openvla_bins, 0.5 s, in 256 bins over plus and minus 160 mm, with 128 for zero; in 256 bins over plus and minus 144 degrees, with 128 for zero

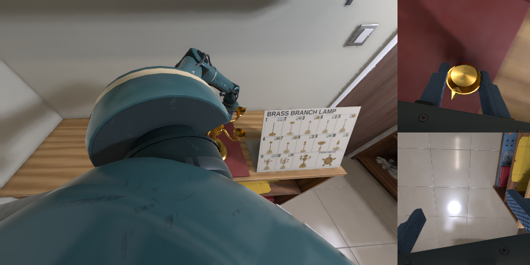R 322 180 13, 0 66 75, -32 -71 62, 110. L 168 -82 832, 0 66 75, 99 -10 9, 40. Base. Head 72 49. Camera 616, 0 -66 -75

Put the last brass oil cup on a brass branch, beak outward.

128 128 128 128 128 128 255 117 110 97 128 147 149 70 128 128 128 128 128
